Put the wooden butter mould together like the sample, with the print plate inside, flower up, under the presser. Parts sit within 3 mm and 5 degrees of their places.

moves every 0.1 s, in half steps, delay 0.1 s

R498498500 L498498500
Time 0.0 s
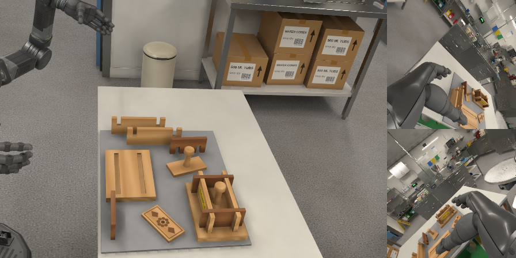C535 R430646431563525574577497436096t515488623i521606624m504606625r487607622l472604602e358702376 L442655605552519416421472445096t515512623i521394624m504394625r487393622l472396602e375714645

B503504501
B510513504
B518525508
R509500509 B526536511
B532543513
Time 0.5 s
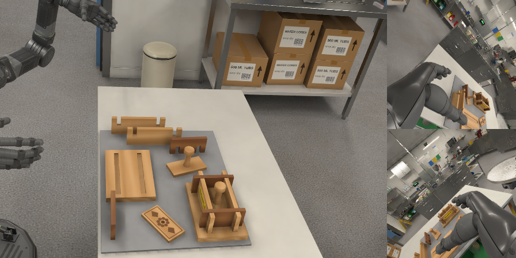C535 R436646438562524575578497437096t515488623i521606624m504606625r487607622l472604602e364702381 L446654612553519418422473443096t515512623i521394624m504394625r487393622l472396602e378714651

B534547514
B532545513
B528539511
B522530509
B513518506
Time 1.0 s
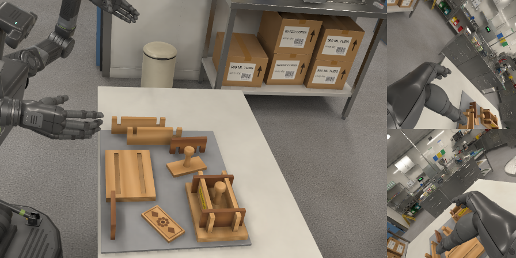C535 R460646467558525577580497441096t515488623i521606624m504606625r487607622l472604602e390702404 L462655641557519420425472440096t515512623i521394624m504394625r487393622l472396602e391713675

hold
hold
hold
hold
hold
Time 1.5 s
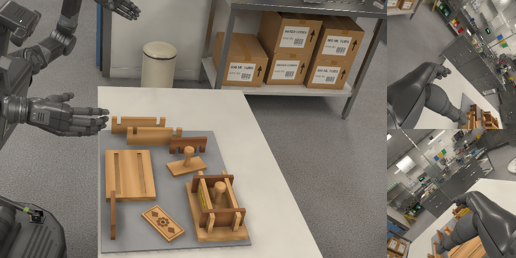C535 R462646468558524578581497441096t515488623i521606624m504606625r487607622l472604602e394702409 L462654643558519420425473440096t515512623i521394624m504394625r487393622l472396602e393713679

hold
hold
hold
hold
Rm500497500
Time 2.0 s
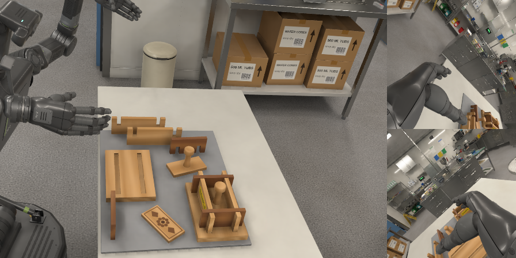C535 R462646469558525578581497441096t515488623i521606624m504606625r487607622l472604602e395702409 L462655644557519420425472440096t515512623i521394624m504394625r487393622l472396602e393714679

Ri498500500m500480498r500487501l500497502
Ri496500500m501453483r500460494l502476507
Ri495500500m502444459r502439468l506444494
Rm502461454r503450451l507439465
Ri498500500m501485468r502476457l504463454
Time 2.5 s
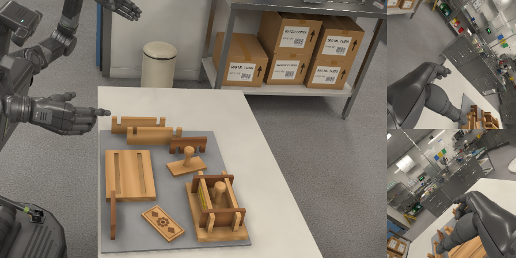C535 R463646469558525578581497441075t515488623i517605624m505550597r488552603l476561605e395702409 L462655644557519420425472440096t515512623i521394624m504394625r487393622l472396602e393714679

Rr501495478l501491465
Rm500500496l500500488
Rr500500495l501501495
Rr500501496
R500498504502496500500l501500498
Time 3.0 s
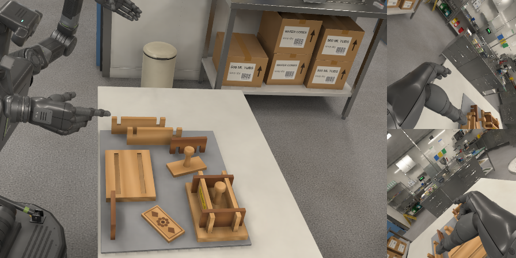C535 R463646469558525578581497441072t515488623i515605624m506544575r490540568l479539561e395702409 L462655644557519420425472440096t515512623i521394624m504394625r487393622l472396602e393714679

R500498512506492502500l500500499
R500498520510488504500r500500499e504498502
R498496526514484506500e500496500
R498494532518478508500e506496502
R498492538524474512500e510500502
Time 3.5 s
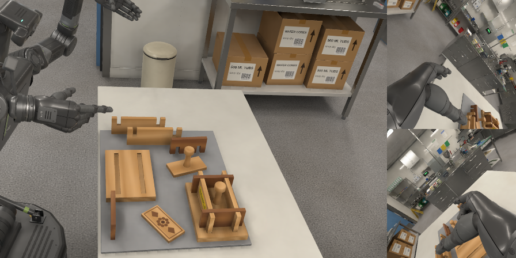C535 R462646474549520585586503449072t515488623i515606624m506544574r490540566l479539559e395702409 L462655644557519420425472440096t515512623i521394624m504394625r487393622l472396602e393714679

R496486544530470514500e514498504
R492482546534468514500e514496506
R490476546538464518500e518500506
R490470546542462520500e518498506
R490462542548460524500e518496506
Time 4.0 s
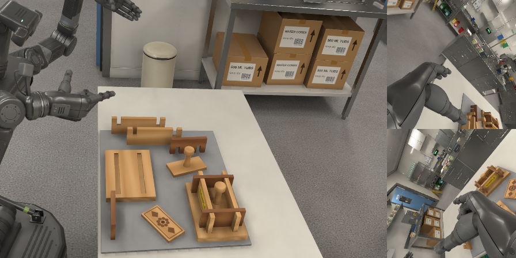C535 R460641486521498598594526480072t515488623i515606624m506544574r490540566l479539559e399702410 L462655644557519420425472440096t515512623i521394624m504394625r487393622l472396602e393714679

R492454536554460528500e520494508
R494446526558460533500e522496508
R500438516562460537500e524494510
R510434506566460541500e524494510
R522428494570462545500e522490510
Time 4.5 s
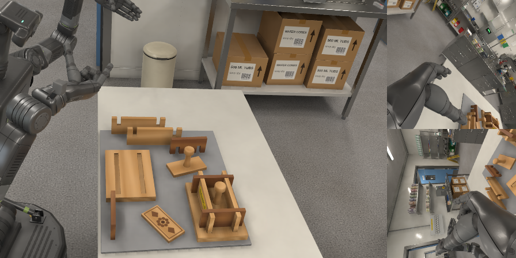C535 R459626493495452588581549532072t515488623i515606624m506544574r490540566l479539559e405701412 L463655644557519420425472440096t515512623i521394624m504394625r487393622l472396602e393714679

R538430482572464551500e524490512
R556434470574466555500e524490512
R574444459575468561500e524490512
R592456449575470565500e526488514
R604466445577474567500e524484514
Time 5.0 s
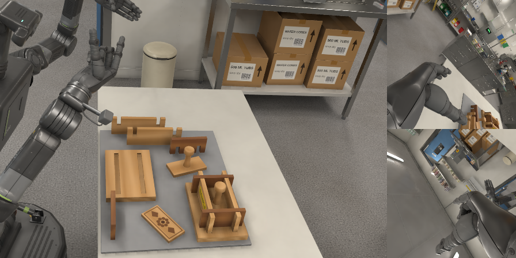C535 R473608485510409540540541582072t515488623i515606624m506544574r490540566l479539559e411698415 L463655644557519420425472440096t515512623i521394624m504394625r487393622l472396602e393714679

R615480439577478569500e526482516
R619492435577482569500e528480518
R619500433575486569500e526476518
R613508437573492569500
R605518443569494569500e522464520
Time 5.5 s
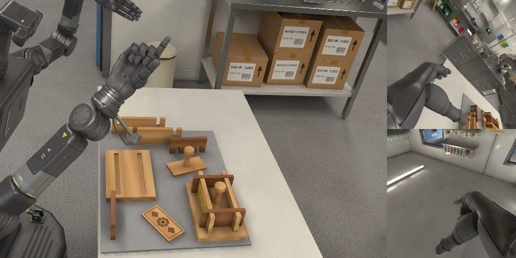C535 R506606467562423487513493599072t515488623i515606624m506544574r490540566l479539559e418693420 L463655644557519420425472440096t515512623i521394624m504394625r487393622l472396602e393714679

R594528453565496567500e524462524
R584544467561496567500e522462524
R568552481555494568500e520460524
R556562494551494570500e514460522
R538560508545492566500e512458522
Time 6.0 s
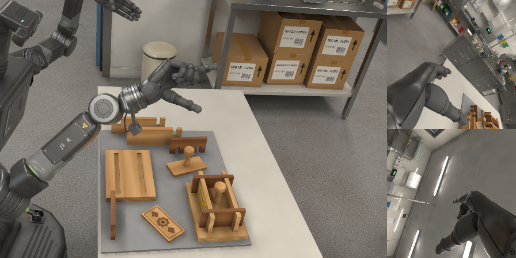C535 R530619457592486464526454585072t515488623i515606624m506544574r490540566l479539559e423684425 L463655644557519420425472440096t515512623i521394624m504394625r487393622l472396602e393714679

R524564516541492566500e510458524 Le500502500
R508564520535494566500e508458524
R494566518525498566500e502458522
R480562510513500562500e500458520
R470554498502502554500e498462516
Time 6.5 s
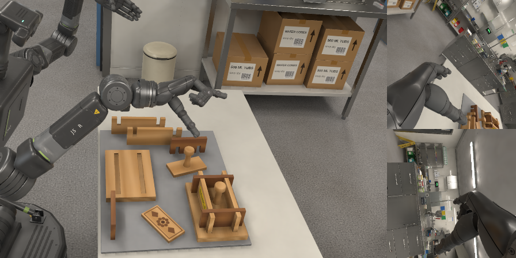C535 R533639462583549472552453571072t515488623i515606624m506544574r490540566l479539559e425673431 L463655644557519420425472440096t515512623i521394624m504394625r487393622l472396602e393714679

R464548488496504550500e494466514
R462542482492506544500e492466512
R462536476490506538500e492470510
R462526476490506534500e492476510
R462520478490504530500e494478510
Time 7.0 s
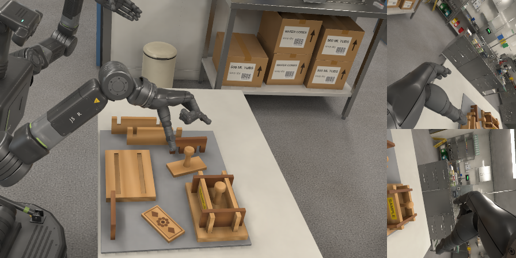C535 R524652458557575466568480570072t515488623i515606624m506544574r490540566l479539559e423664434 L463655644557519420425472440096t515512623i521394624m504394625r487393622l472396602e393714679

R464514480492504524500e494482506
R470512482494504520500e492488504
R476508484496502516500e494490504
R482504490496502512500
R488500494
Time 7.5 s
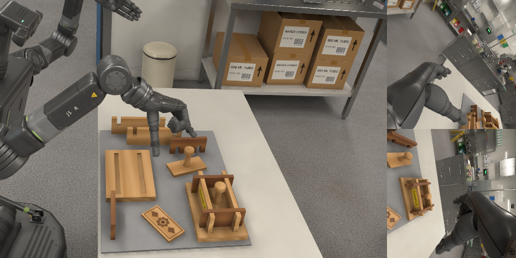C535 R516656454541582461572497569072t515488623i515606624m506544574r490540566l479539559e421660435 L463655644557519420425472440096t515512623i521394624m504394625r487393622l472396602e393714679

R494500496
hold
L498498498
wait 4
R496496498
R494496498
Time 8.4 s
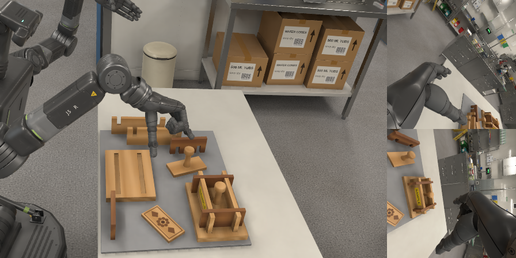C535 R515656453539583459573499569072t515488623i515606624m506544574r490540566l479539559e421660435 L463655644557519420425472440096t515512623i521394624m504394625r487393622l472396602e393714679

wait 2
R498498498
hold
R498508498t500505501i500496501
R498530498t500510502i500490502
R498560498t500512501i500488501
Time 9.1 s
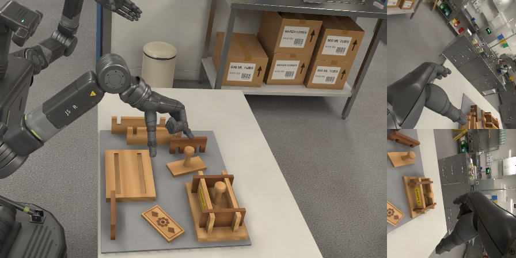C535 R515656453539583459573499569070t515489623i515604624m506544574r490540566l479539559e421660435 L463655644557519420425472440096t515512623i521394624m504394625r487393622l472396602e393714679

R498590498i500494500
R498610498t500503500i500496500e482552456
R498616498t500501500i500499500e476550458
R496616498t500506501i500492501m500500499r500500499
R496614498t500501500i500498500m500499500r500499500
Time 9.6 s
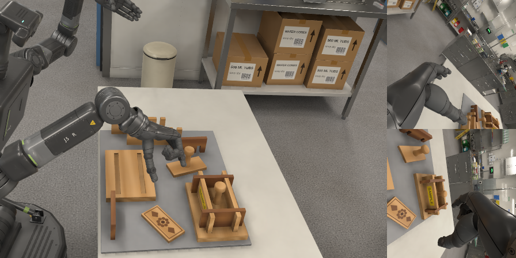C535 R515679453539582459573499569053t515500625i516593625m506544574r490540566l479539559e417671425 L463655644557519420425472440096t515512623i521394624m504394625r487393622l472396602e393714679

R498602498t500502500i500497500r500499500
R498578500t500511500i500490500m500500498r500500498l500500498
R498548500t500499500i499500500m500501500r500501500l501500500
R498520500t500498499i500504499l500500501
R498504498i500507499m500500501
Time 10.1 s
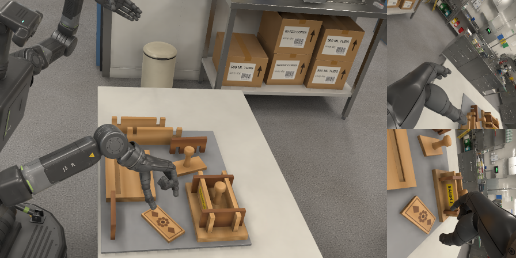C535 R515702453539583459573499569040t515509625i515583626m506544573r490540565l479539558e414681419 L463655644557519420425472440096t515512623i521394624m504394625r487393622l472396602e393714679

hold
hold
R498518500e500502498
R498538500500498502500e496508496
R498560500e494520492
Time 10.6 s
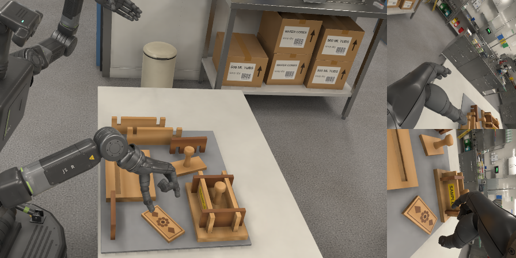C535 R515704453539583459573499569048t515503624i515590625m506544574r490541566l478539560e413682419 L463655644557519420425472440096t515512623i521394624m504394625r487393622l472396602e393714679

R498570500e496526492
R498568500502500500500e498522494
R498550500
R498536500
R498526500
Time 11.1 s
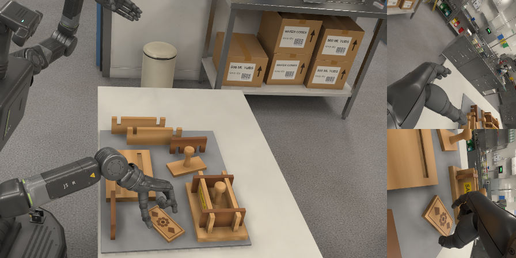C535 R515720453539583460572499569048t515503624i515590625m506544574r490541566l478539560e412687417 L463655644557519420425472440096t515512623i521394624m504394625r487393622l472396602e393714679

R498512500
hold
hold
hold
Rt500508500i500493500
Rt500513500i500487500
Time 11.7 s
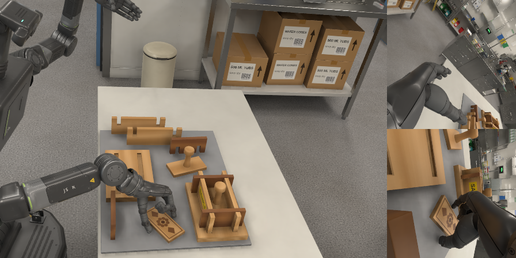C535 R515723454539583460572499569048t515503624i515590625m506544574r490541566l478539560e412688417 L463655644557519420425472440096t515512623i521394624m504394625r487393622l472396602e393714679

Rt501514500i500486500
Rt501502500i500497500
Rt501505500i500495500m500500499r500500499l501500499
Rt501510500i501491500m500500497r500500497l501500497
R498488500t501512499i501489499
R498470500t501513499i501488499m500500497r500500497l501500497
